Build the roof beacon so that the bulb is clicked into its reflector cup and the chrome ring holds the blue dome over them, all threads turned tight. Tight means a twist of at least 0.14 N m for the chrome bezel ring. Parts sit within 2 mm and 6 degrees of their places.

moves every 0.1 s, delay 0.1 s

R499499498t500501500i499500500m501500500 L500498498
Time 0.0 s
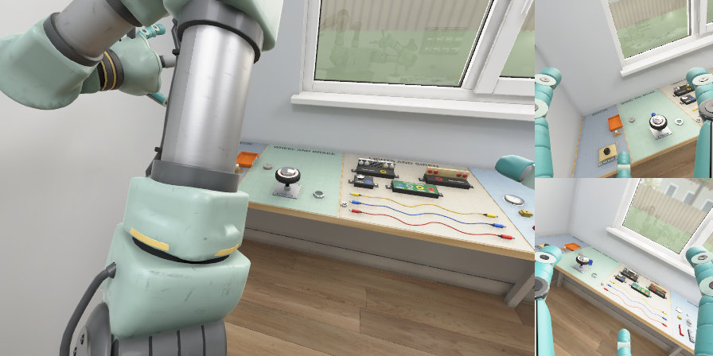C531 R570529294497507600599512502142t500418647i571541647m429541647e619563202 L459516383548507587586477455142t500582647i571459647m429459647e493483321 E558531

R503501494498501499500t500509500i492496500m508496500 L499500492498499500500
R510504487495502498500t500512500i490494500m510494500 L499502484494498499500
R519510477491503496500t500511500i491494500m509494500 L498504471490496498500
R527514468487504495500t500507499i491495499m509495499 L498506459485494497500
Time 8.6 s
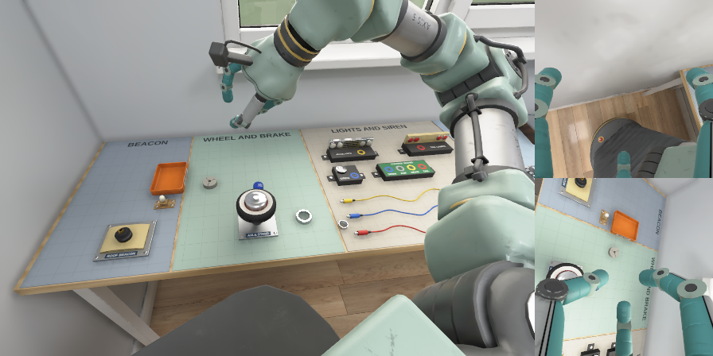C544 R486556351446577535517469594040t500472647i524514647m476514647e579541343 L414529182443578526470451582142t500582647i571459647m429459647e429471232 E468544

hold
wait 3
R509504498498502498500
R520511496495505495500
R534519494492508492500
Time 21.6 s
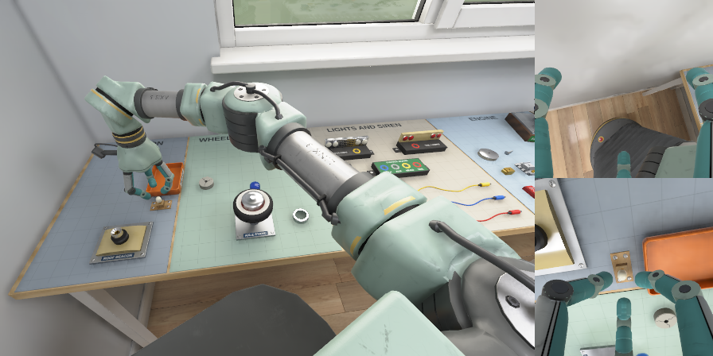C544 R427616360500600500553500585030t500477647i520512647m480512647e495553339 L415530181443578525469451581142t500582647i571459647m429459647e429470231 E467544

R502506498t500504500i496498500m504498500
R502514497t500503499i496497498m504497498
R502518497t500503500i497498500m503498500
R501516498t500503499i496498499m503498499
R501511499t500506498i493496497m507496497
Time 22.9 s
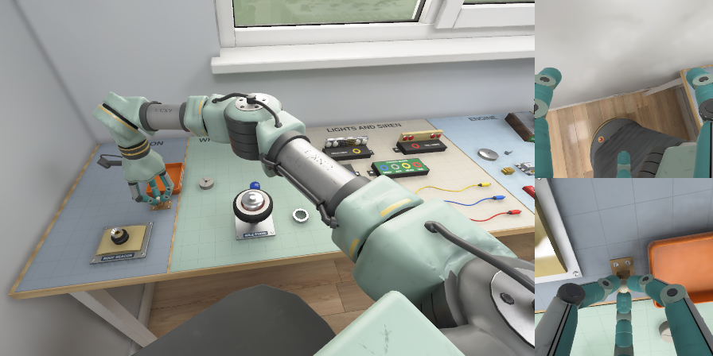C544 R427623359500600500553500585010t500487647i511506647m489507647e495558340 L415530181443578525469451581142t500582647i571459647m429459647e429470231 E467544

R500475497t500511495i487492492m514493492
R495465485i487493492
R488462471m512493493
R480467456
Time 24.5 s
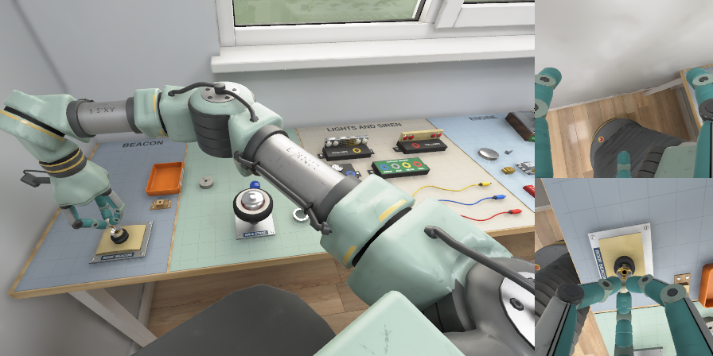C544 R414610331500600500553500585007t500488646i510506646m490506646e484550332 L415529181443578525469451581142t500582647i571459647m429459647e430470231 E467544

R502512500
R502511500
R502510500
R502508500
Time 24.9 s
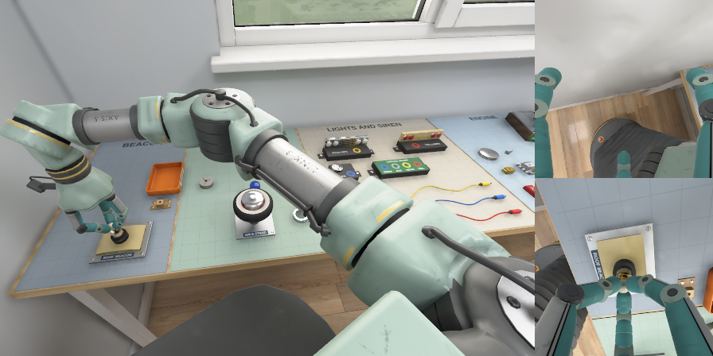C544 R414615331500600500553500585007t500488646i510506646m490506646e484553332 L415529181443578525469451581142t500582647i571459647m429459647e430470231 E467544

R501505500
hold
hold
hold
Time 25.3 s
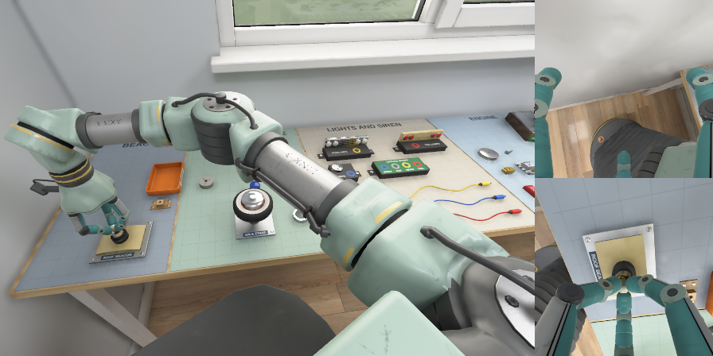C544 R414616331500600500553500585007t500488646i510506646m490506646e484554332 L415529181443578525469451581142t500582647i571459647m429459647e430470232 E467544

R501502499t500512493i484491489m515491490
R501504499t500521487i473485479m526485480
R502507499t500527481i466481469m533481470
R502511499i466480469
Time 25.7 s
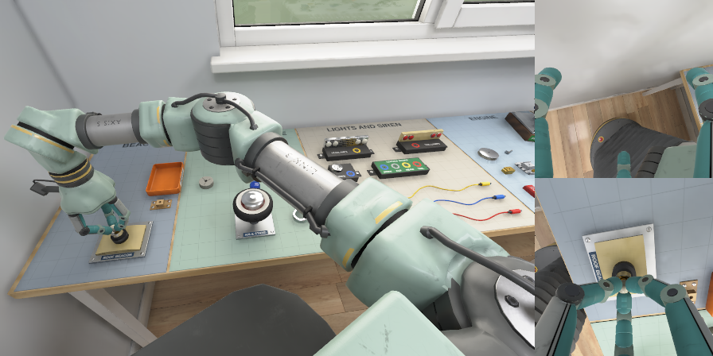C544 R413616331500600500553500585006t500489645i509506645m491506645e484554332 L415530181443578525469451581142t500582647i571459647m429459647e429470232 E467544

R502514499
R502517500m533480470
R501517500
hold
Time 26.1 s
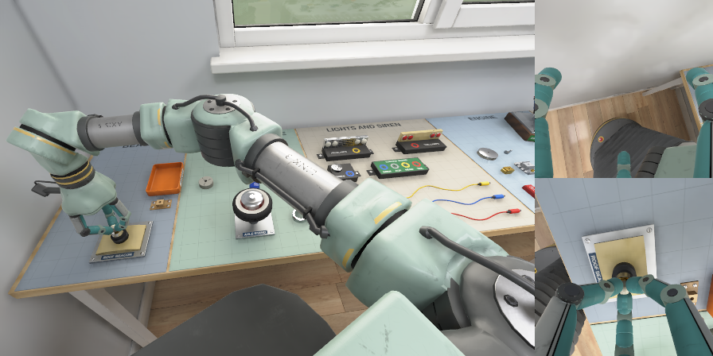C544 R413617332499600500553500585006t500490644i509506645m491506645e484555333 L415530182443578525469451581142t500582647i571459647m429459647e429471232 E467544

hold
R502509500
R502503500
R502500500
R502498499
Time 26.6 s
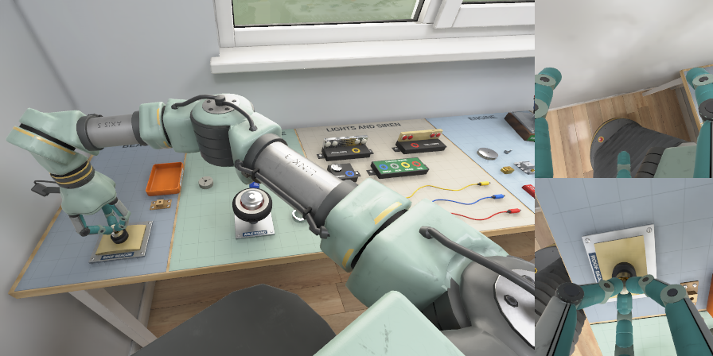C544 R413616332500600500553500585005t500490644i509506645m491506645e484554332 L414530182443578525469451581142t500582647i571459647m429459647e429471233 E467544

R502498499
hold
hold
Rt500514492i481489487m518489487
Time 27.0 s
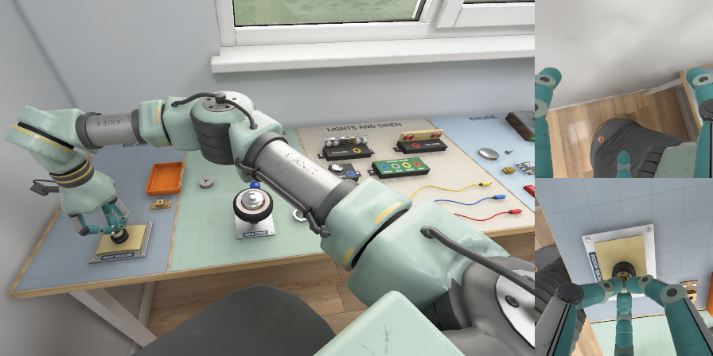C544 R414616331500600500553500585005t500490644i509505645m491506645e484554332 L415529181443578525469451581142t500582647i571459647m429459647e430470231 E467544

Rt500501500i499500500m501500500
Rt500499500i501501500m499501500
Rt500498500i502501500m498501500
Rt500497499i502501499m497501499
Rt500494500i505503500m495502500
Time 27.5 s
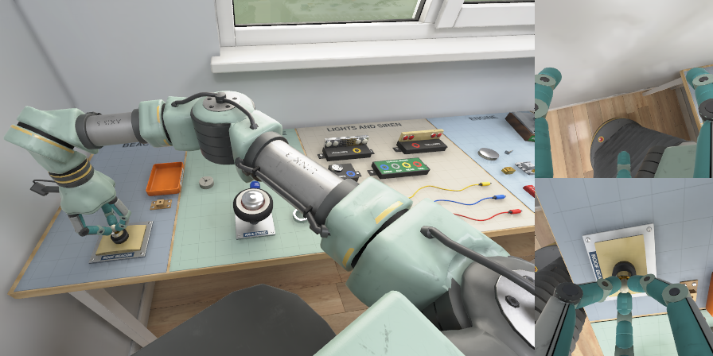C544 R414616331500600500553500585011t500487645i512507646m489507645e484554332 L415529181443578525469451581142t500582647i571459647m429459647e430470231 E467544

Rt500493501i506503500m495503501
Rt500496501m496502501
R501492500t500491501i508504500m491505501
R501481500t500489501i510506501m489506501
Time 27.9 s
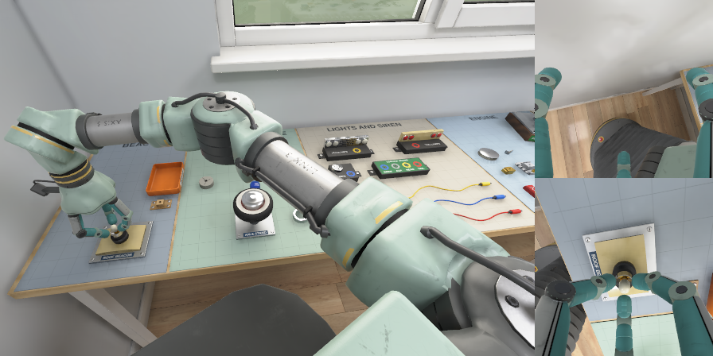C544 R414616331500600500553500585024t500480646i518510646m484510646e484553332 L415529181443578525469451581142t500582647i571459647m429459647e430470231 E467544

R505468501501501502500t500490501
R512457504501503505500
R525460511503504509500i502501500e539484526
R538473518504505515500e560500538
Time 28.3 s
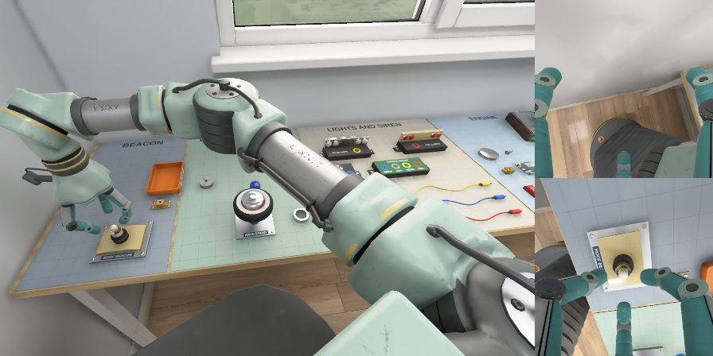C544 R416605332497600501554501584045t500469647i526515647m474515647e491546336 L415530181443578525469451581142t500582647i571459647m429459647e430470231 E467544

R547486522505504519500e573513541
R551493523505504521500e580522537
R552495523506504521500
R553495523506504520500
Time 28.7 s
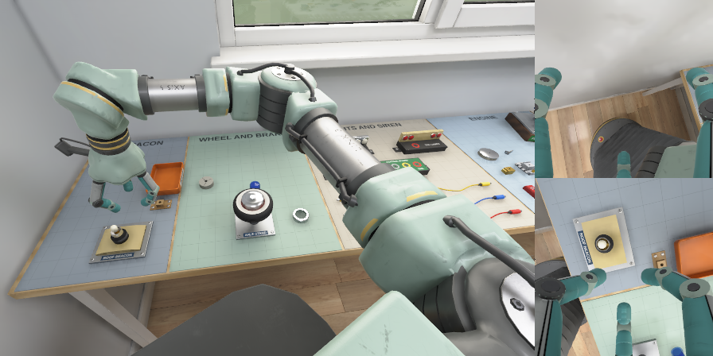C544 R431600340474596508558508581046t500469647i527515647m473516647e518552349 L415529181443578525469451581142t500582647i571459647m429459647e429470231 E467544

R555495525505504517500
R557497526503504513500
R557498528501504506500
R557500528498504497500
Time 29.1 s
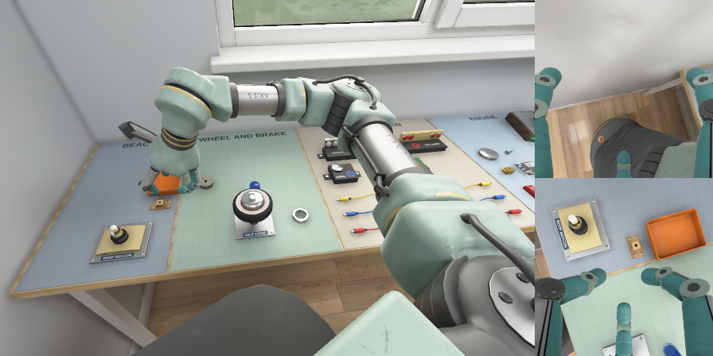C544 R450598349456588516560516579046t500469647i527515647m473516647e547558353 L415530181443578525469451581142t500582647i571459647m429459647e429470231 E467544

R554501528495504489500
R551502526493504484500
R548502525492504481500
R547502524492504479500
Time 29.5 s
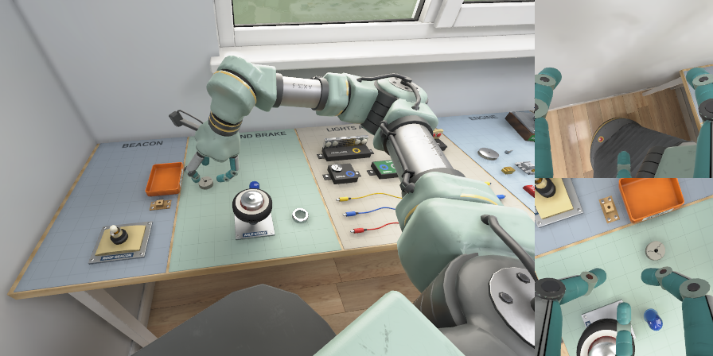C544 R467599358465593513564513575046t500469647i527515647m473516647e557555351 L415530181443578525469451581142t500582647i571459647m429459647e429470231 E467544

R545504524492504480500
R543507522492504481500
R535515518493504484500
R524524512496504488500
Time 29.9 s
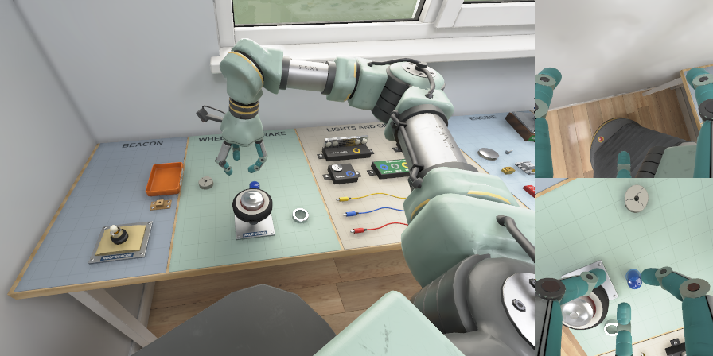C544 R486602368492600503571504571046t500469647i527515647m473516647e559548351 L415530181443578525469451581142t500582647i571459647m429459647e429470231 E467544

R513530506498503493500
R506529502500503497500
R502521500
R500511499
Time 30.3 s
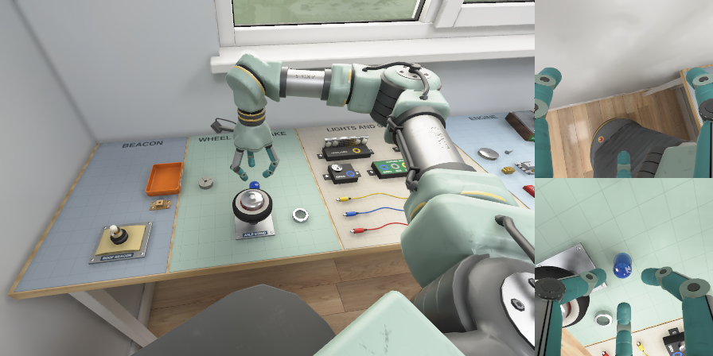C544 R491611370500600500573500568046t500469647i527515647m473516647e559551351 L415530181443578525469451581142t500582647i571459647m429459647e429470231 E467544

R500503499500500500500
hold
hold
hold
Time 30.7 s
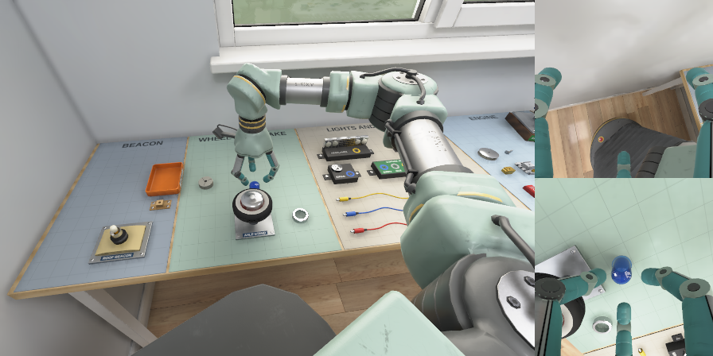C544 R491614370500600500574500567046t500469647i527515647m473516647e559553351 L415530181443578525469451581142t500582647i571459647m429459647e429470231 E467544

hold
R499498499
R498498498
hold
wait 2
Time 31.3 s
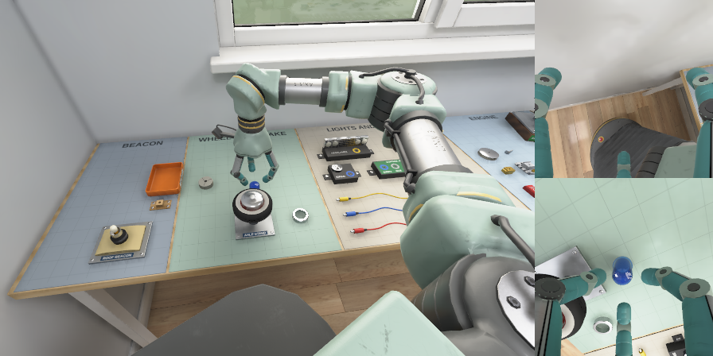C544 R491614370500600500574500567046t500469647i527515647m473516647e559553351 L415530181443578525469451581142t500582647i571459647m429459647e429470231 E467544

R500506498t500505500i496498500m504498500
R500513497t500503499i496498499m504498499
R500518497t500507498i492495497m508495497
R499517498t500502500i498499500m502499500
R500516498t500504499i496498499m504497499
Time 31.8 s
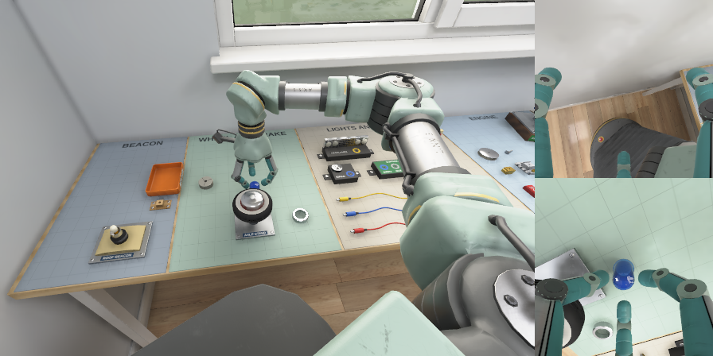C544 R491618370500600500574500567036t500473646i522513646m478513646e558555351 L415530181443578525469451581142t500582647i571459647m429459647e429470231 E467544

R500514499t500499501i501500501m499500501
R500510499t500503499i495497499m505497499
Rt500503501i498499501m502499501
Ri498499501m502499501
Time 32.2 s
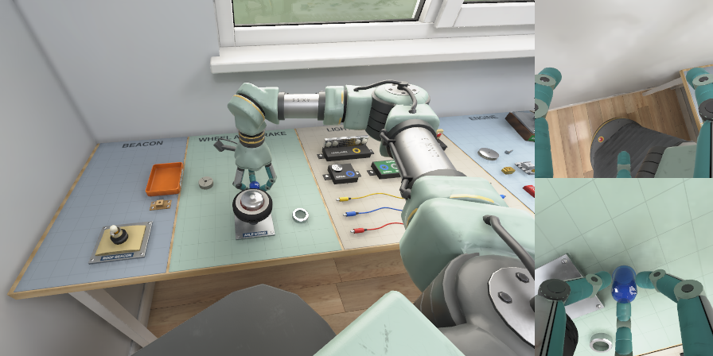C544 R491624369500600500574500567031t500476646i520511646m480511646e558558351 L415530181443578525469451581142t500582647i571459647m429459647e429470231 E467544

R500499499t500503501i498499501m502499501
Rt500505500i496498500m504498500
Rt500501499i499499499m501499499
Rt500504498i495497497m505497497
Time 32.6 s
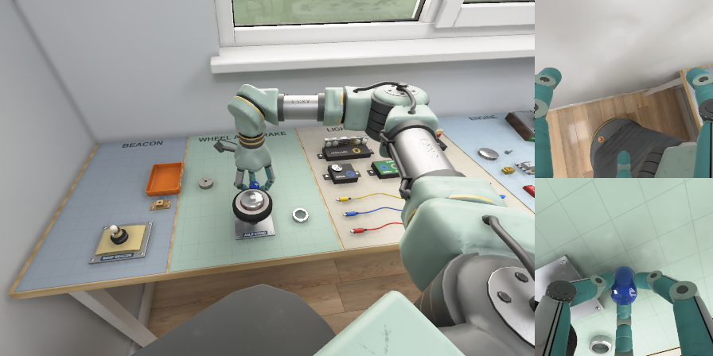C544 R491624369500600500574500567025t500479646i518510646m482510646e558559351 L415530181443578525469451581142t500582647i571459647m429459647e429470231 E467544

R500497499t500507496i491494495m510494495
R500487499500499500500t500509497i489494495m511494495
R500474499500497500500
R500458499500494500500t500508497
R499447498501492501500e499475500
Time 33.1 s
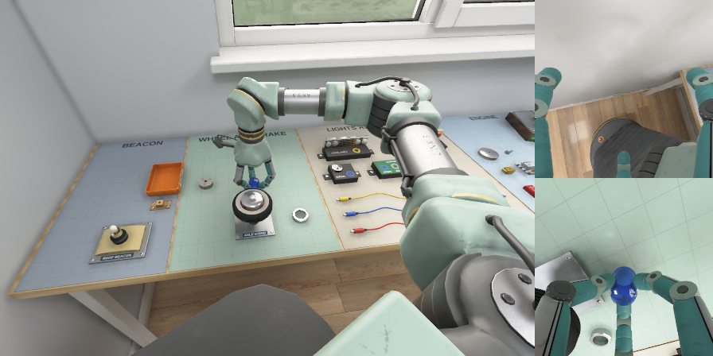C544 R491617369500600500572500570024t500480646i517510646m483510646e558554351 L415530181443578525469451581142t500582647i571459647m429459647e429470231 E467544

R492441494502490503500
R484444489504489507500
R472459483506489511500
R464475479508490515500
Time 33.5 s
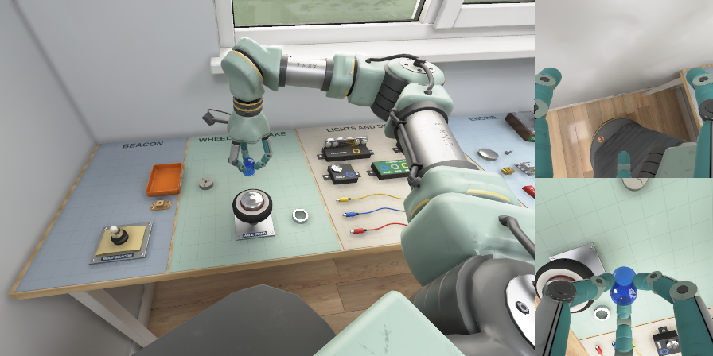C544 R486599367492600504562502578024t500480646i517510646m483510646e558547351 L415530181443578525469451581142t500582647i571459647m429459647e429470231 E467544

R459487476509491517500
R457492476509491518500
R456494475509491519500
R454495474508491519500
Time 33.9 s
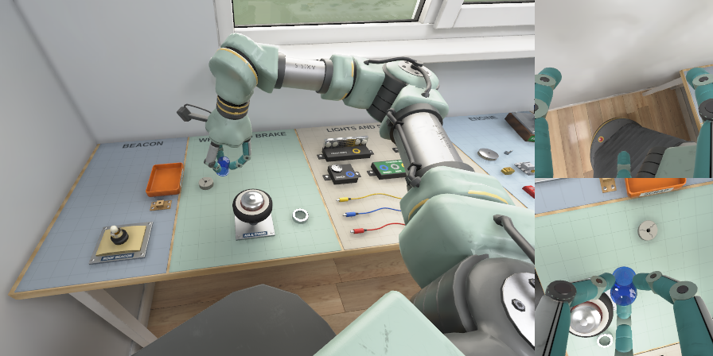C544 R470595359471595513552504585024t500480646i517510646m483510646e556550351 L415530181443578525469451581142t500582647i571459647m429459647e429470231 E467544

R451496472507491515500
R448497471506491511500
R444498470504490503500
R443499471501490495500
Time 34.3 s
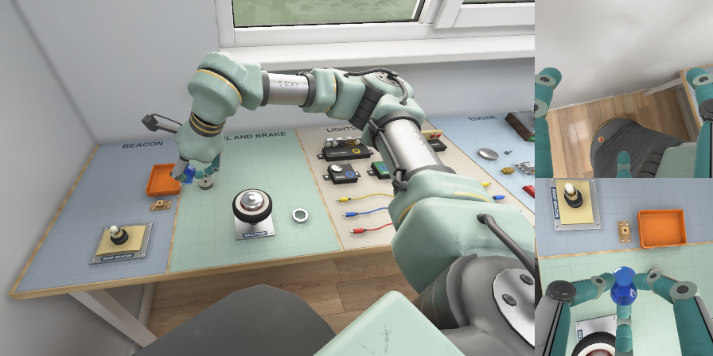C544 R451595350456588516541504591024t500480646i517510646m483510646e545554353 L415530181443578525469451581142t500582647i571459647m429459647e429470231 E467544

R445500472498490488500
R449502474497491483500
R452502476496492481500
R453502477496492480500
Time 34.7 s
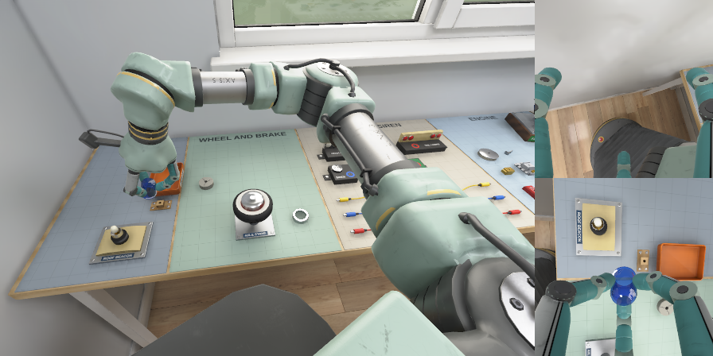C544 R432596340472596508531501595024t500480646i517510646m483510646e518547349 L415530181443578525469451581142t500582647i571459647m429459647e429470231 E467544

R454503477496492481500
R457505477496492481500
R465513481497492485500
R474521486498492489500
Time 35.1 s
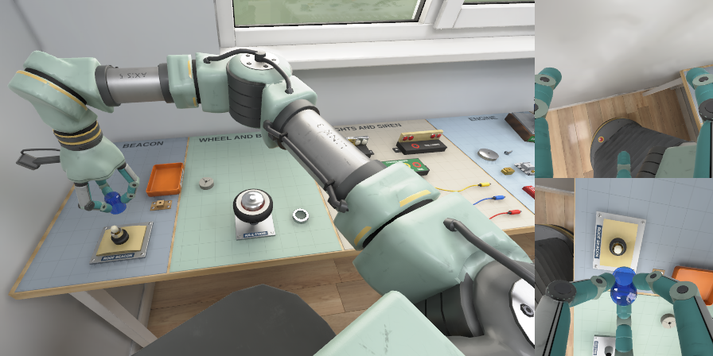C544 R417598333494600501521500598024t500480646i517510646m483510646e491541336 L415530181443578525469451581142t500582647i571459647m429459647e429470231 E467544

R485525493499493494500
R494523497500495497500e485519490
R500515499i491493495e496516498
Re500509500
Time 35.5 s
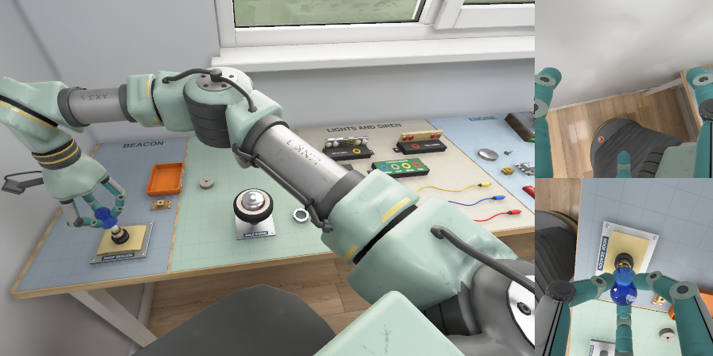C544 R413606331501600500514500599024t500480646i517510646m483510646e484544331 L415530181443578525469451581142t500582647i571459647m429459647e430470231 E467544

hold
R501499500
hold
hold
